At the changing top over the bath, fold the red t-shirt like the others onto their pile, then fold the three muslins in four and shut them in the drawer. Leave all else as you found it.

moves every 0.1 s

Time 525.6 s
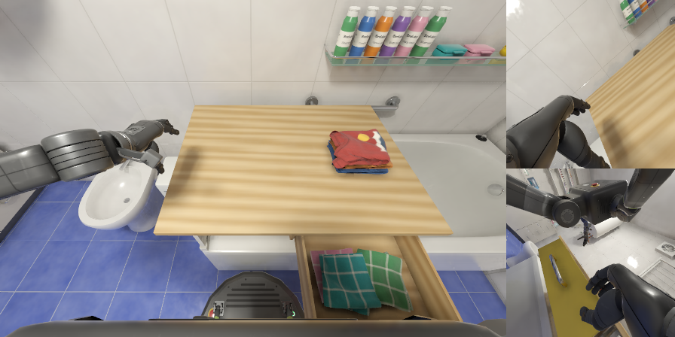C553 R619648224462559571435428525031t515524624i521570625m504570625r487571622l472573610e604582174 L441592336505595530484531406096t515513623i521394624m504394626r488393622l472397603e367551257 E500550

R501524505
R501519505
R501513504
R500507503
R500503502
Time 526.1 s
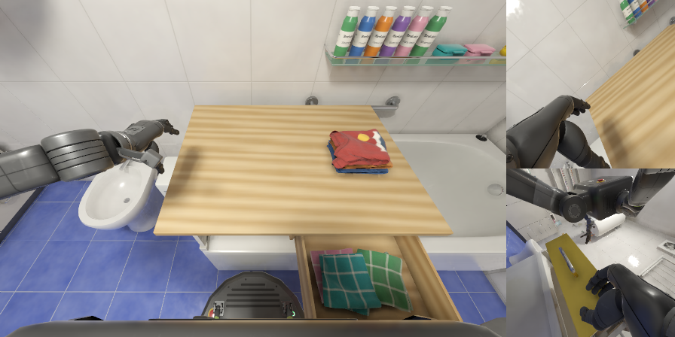C553 R619657226462560571435429525031t515524624i521570625m504570625r487571622l472573610e604591180 L441592336505595530484531406096t515513623i521394624m504394626r488393622l472397603e367551257 E500550

R500500501500499500500
R500499500
hold
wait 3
R500499502
R500499504
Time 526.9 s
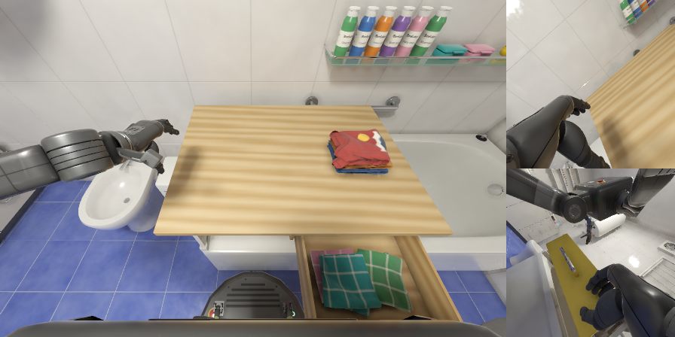C553 R619657226461560570434429524031t515524624i521570625m504570625r487571622l472573610e604591181 L441592336505595530484531406096t515513623i521394624m504394626r488393622l472397603e367551257 E500550

R499499507
R499500510500501499500
R499500513
R499500516
R498500520
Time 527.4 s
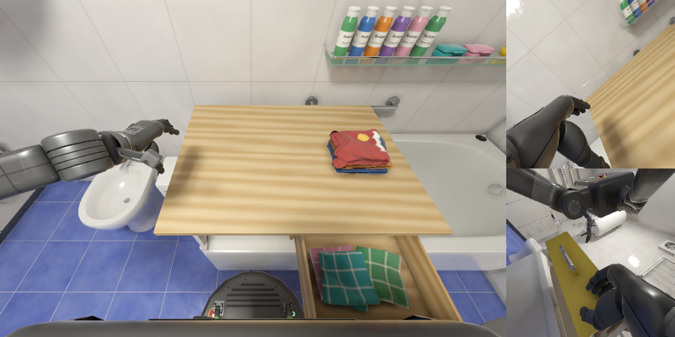C553 R619657231462560571434429525031t515524624i521570625m504570625r487571622l474572609e604592181 L441592336505595531484531406096t515513623i521394624m504394626r488393622l472397603e367551258 E500550

R498501522l498501500
R498501523
R499501523l497501499
R499500523
R499500523
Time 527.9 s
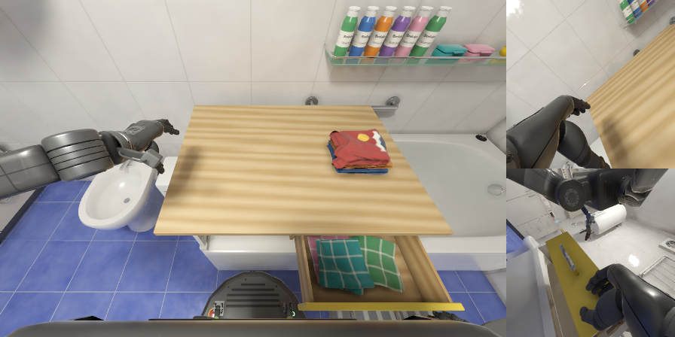C553 R618658241462559571434429525031t515524624i521570625m504570625r487570622l473572608e604594183 L441592336505595530484531406096t515513623i521394624m504394626r488393622l472397603e367551258 E500550

R499500523
R500501523
R500501523
R499500523l498500501e498509507
R499500523e497510507
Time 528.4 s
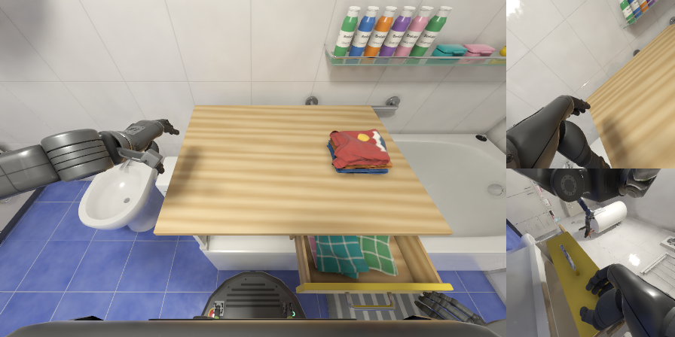C553 R618658250462559571434429524031t515524624i521570625m504570625r487571622l473573608e604597187 L441592336505595530484531406096t515513623i521394624m504394626r488393622l472397603e367551258 E500550

R499500523e499508508
R500501523
R499501523l497501501
R499501523
R499500523l498502501
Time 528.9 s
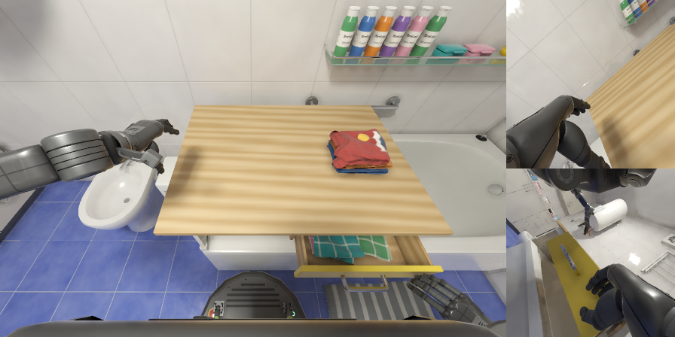C553 R618658262462559571434429524031t515524624i521570625m504570625r487571622l472572610e605601191 L441592336505595531484531406096t515513623i521394624m504394626r488393622l472397603e367551257 E500550

R500500523l498502500
R500500523
R499501523e499509512
R499500522e498510512
R499500521
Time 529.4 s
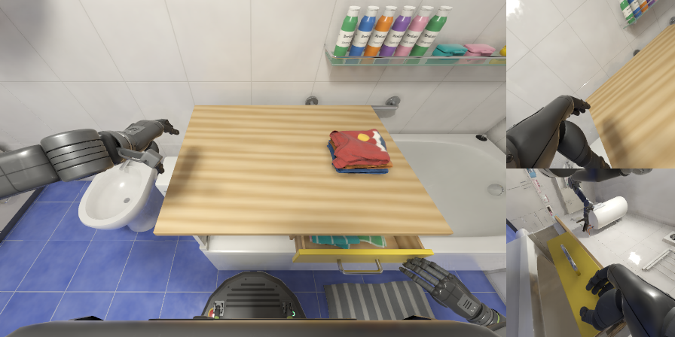C553 R618658272462559571434429524031t515524624i521570625m504570625r487571622l472573609e605605197 L441592336505595530484531406096t515513623i521394624m504394626r488393622l472397603e367551257 E500550

R499500519
R499500516l498501500
R500500513
R500500509
R500500506e497504503
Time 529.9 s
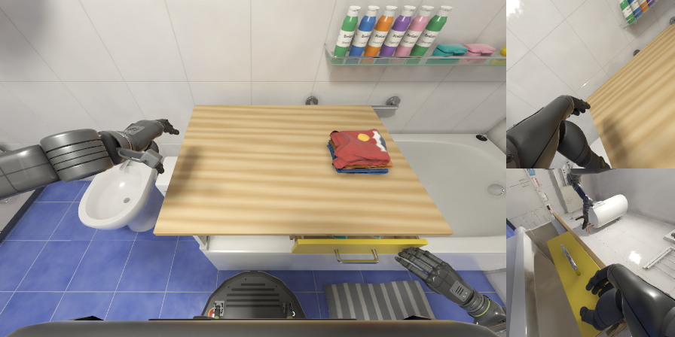C553 R618658279462559571434429524031t515524624i521570625m504570625r487571622l472573609e605607200 L441592336505595530484531406096t515513623i521394624m504394626r488393622l472397603e367551257 E500550

R499500504e497503502
hold
hold
Rl499501500
hold
R500500502
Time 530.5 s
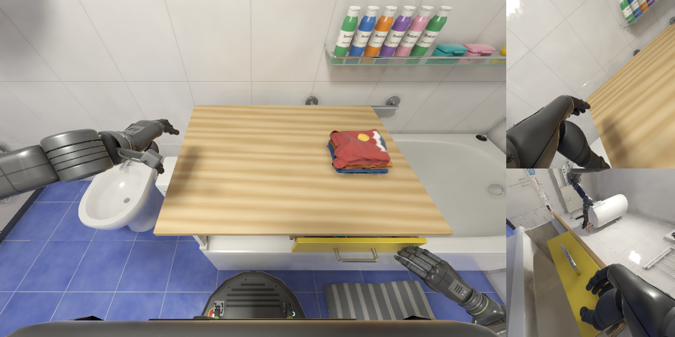C553 R618659279462559571434429525031t515524624i521570625m504570625r487571622l472573609e604608201 L441592336505595530484531406096t515513623i521394624m504394626r488393622l472397603e367551257 E500550

R500500504
R500500506l499500500
R499500507
R499500507
R499500507
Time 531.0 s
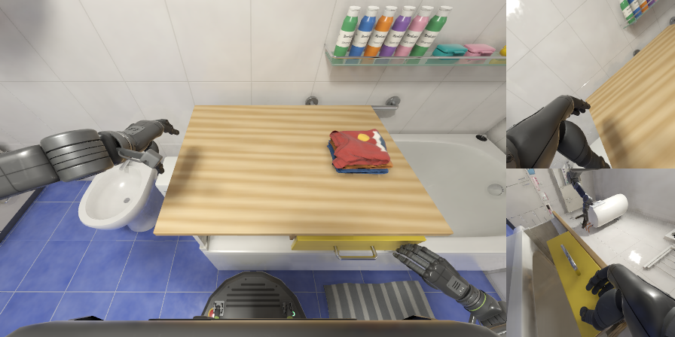C553 R618659281462559571434429524031t515524624i521570625m504570625r487571622l473572609e605608202 L441592336505595530484531406096t515513623i521394624m504394626r488393622l472397603e367551257 E500550

R500500507
R500500506
R500500506
R500500507e498504504
R500500507e498504504
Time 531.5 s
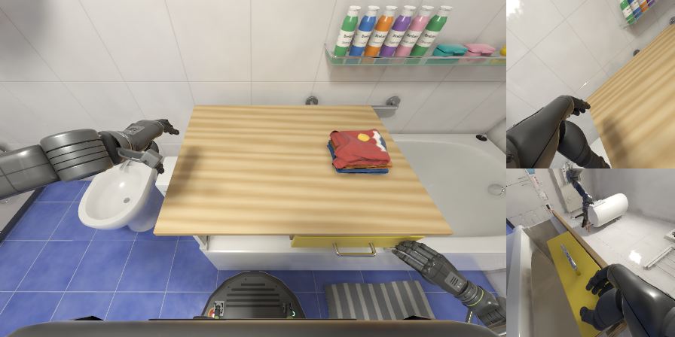C553 R618658284462559571434429524031t515524624i521570625m504570625r487571622l473572609e605609204 L441592336505595530484531406096t515513623i521394624m504394626r488393622l472397603e367551257 E500550

R499500507l498501501e498503504
R499500507
R500500507
R500500507l497502500
R500500501500500500500
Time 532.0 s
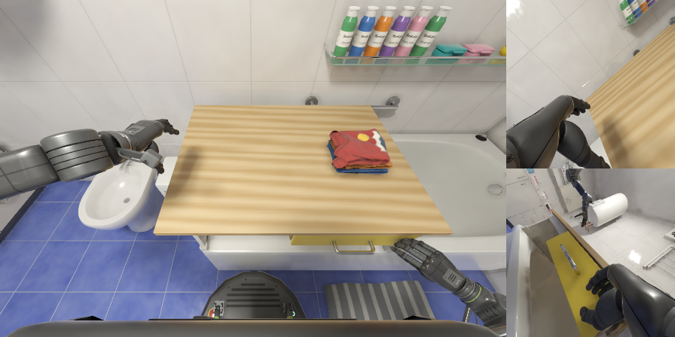C553 R618658286462559571434429524031t515524624i521570625m504570625r488570621l475572609e604610206 L441592336505595531484531406096t515513623i521394624m504394626r488393622l472397603e367551258 E500550

hold
R499500501499500500500l496502500
hold
hold
hold
R500500499t500498500i500502500m500502500r500502500l497503500
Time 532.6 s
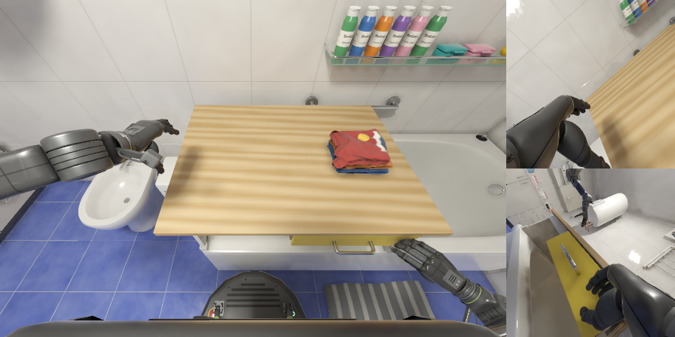C553 R618658285463559572434429524031t515524624i521570625m504570625r487571622l473572609e604610205 L441592336505595531484531406096t515513623i521394624m504394626r488393622l472397603e367551257 E500550

R500500496498499500500t500492500i500508500m500507500r500507500l498508500
R500499490t500487500i500513500m500512500r500513500l500515499
R501498484497500500500t500483500i500516500m500516500r500514500l502515499
R501498479t500482500i500517500m500518500r500517500l502513498
R502497477497500500500t500481500i500517500m500518500r500516500l501511497e500491483
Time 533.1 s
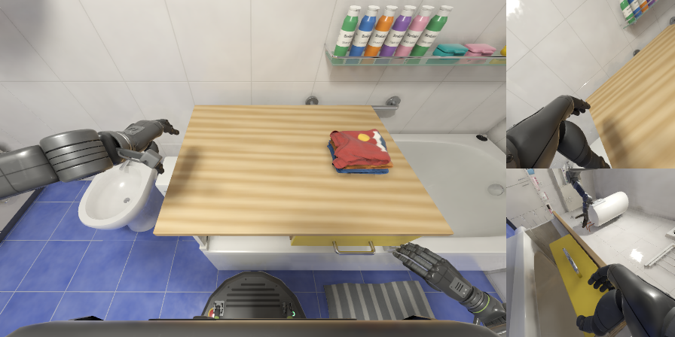C553 R618658279462561570434430527066t514507624i521587625m504587625r487587622l473590608e604608201 L441592335505595530484531406096t515513623i521394624m504394626r488393622l472397603e367551257 E500550

R501496477497500500500t501482499i500514500m500518500r500516500l500511496e501489482
R502495480497500500500t501487499i500510500m500513500r500514499l499509496e502488483
R501493481495500499500i500506499r500508500l499507497
R501491482493499499500i500504499r500505500l499504498
R500489483493499499500
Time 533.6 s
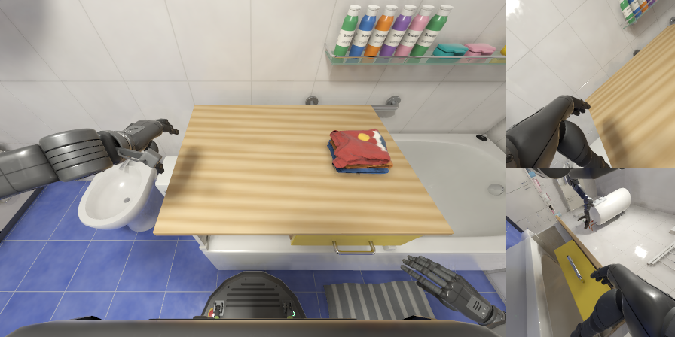C553 R619655267463567564433433532096t515488623i521604625m504606626r487606622l472603603e604602191 L441592335505595530484531406096t515513623i521394624m504394626r488393622l472397603e367551257 E500550

R500486483493499499500
R500483484492499499500
R500481484492499499500
R500479485492499499500
R500478486493499499500
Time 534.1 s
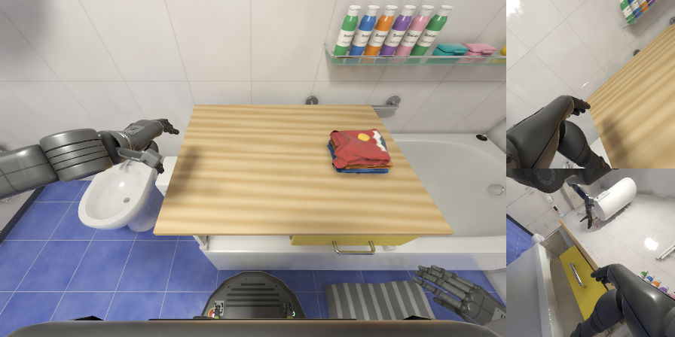C553 R619647258464576554431439540096t515488623i522606624m504606626r487607622l472605602e605592182 L441592336505595530484531406096t515513623i521394624m504394626r488393622l472397603e367551257 E500550

R500478489493499499500
R500480491494500499500e502479487
R500485494496500499500
R500490496498500500500
hold
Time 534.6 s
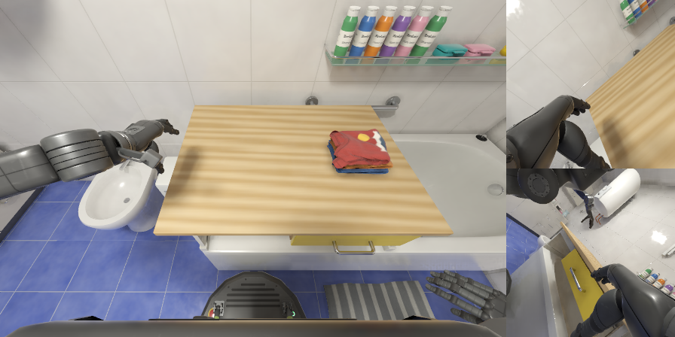C553 R620639253465581547430444544096t515488623i522606624m504606626r487607622l472605602e605584176 L441592336505595530484531406096t515513623i521394624m504394626r488393622l472397603e367551257 E500550

hold
hold
hold
hold
hold
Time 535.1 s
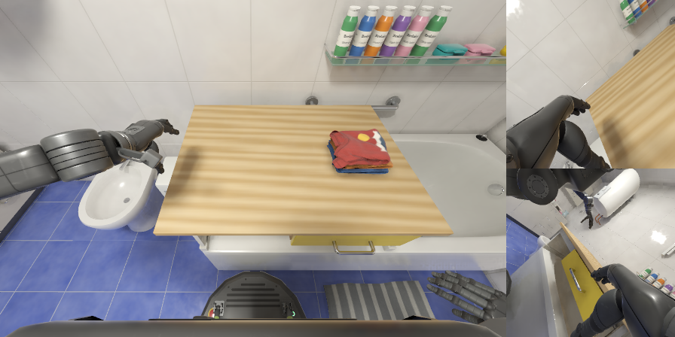C553 R620639253464581547430444544096t515488623i522606624m504606626r487607622l472605602e605584176 L441592336505595530484531406096t515513623i521394624m504394626r488393622l472397603e367551257 E500550

hold
hold
hold
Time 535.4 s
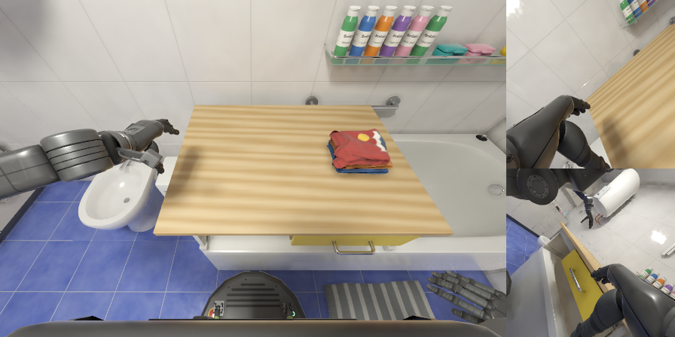C553 R620639253464581547430444544096t515488623i522606624m504606626r487607622l472605602e605584176 L441592336505595530484531406096t515513623i521394624m504394626r488393622l472397603e367551257 E500550

hold
hold
hold
hold
hold
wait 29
done
